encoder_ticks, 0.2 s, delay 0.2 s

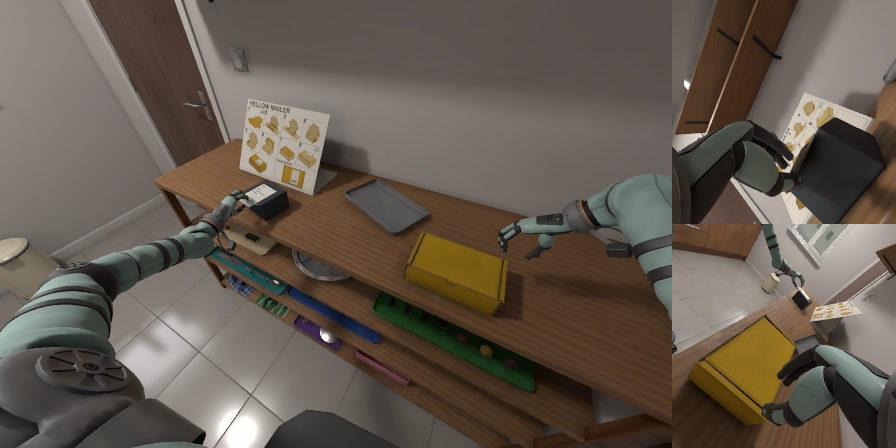R joints 61 35 -22 58 114 -106 -25, 596 -197 996, 0 0 -100, 20 98 0, 34, tips 12 16 104, 17 63 105, 4 63 106. L joints 26 67 -46 57 57 46 -11, 579 576 940, 86 15 -48, -50 17 -85, 15, tips 13 -25 104, 17 -54 105, 4 -51 105. Torso joints 292. Base. Head 23 39. Camera 113 34 1427, 67 30 -68, 38 -92 -3
2747,2447,1797,2712,3344,839,1759,34,12,16,104,17,63,105,4,63,106,2343,2816,1521,2698,2693,2571,1925,15,13,-25,104,17,-54,105,4,-51,105,292,0,0,2048,2305,2490

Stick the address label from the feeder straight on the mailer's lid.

2747,2447,1797,2711,3344,839,1759,35,12,16,104,17,63,105,4,63,106,2343,2816,1521,2698,2693,2570,1925,2,13,-31,104,17,-47,105,4,-43,105,292,0,0,2048,2303,2490
